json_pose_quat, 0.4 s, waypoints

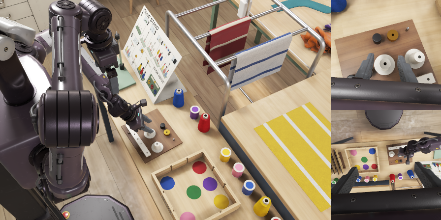R 282 6 620, 0 0 -100, 0 100 0, 110. L 454 126 75, 56 -19 -81, -31 -95 0, 45. Base. Camera 126 -639 1327, 28 52 -81, 88 -48 0
{"right": {"position": [0.282, 0.006, 0.620], "rotation": [0.001, 0.000, -1.000, 0.001], "gripper": 0.110}, "left": {"position": [0.454, 0.126, 0.075], "rotation": [0.050, 0.939, -0.151, 0.305], "gripper": 0.045}, "base": [0.000, 0.000, 0.000]}

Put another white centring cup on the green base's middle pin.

{"right": {"position": [0.282, 0.005, 0.620]}, "left": {"position": [0.452, 0.126, 0.037]}}
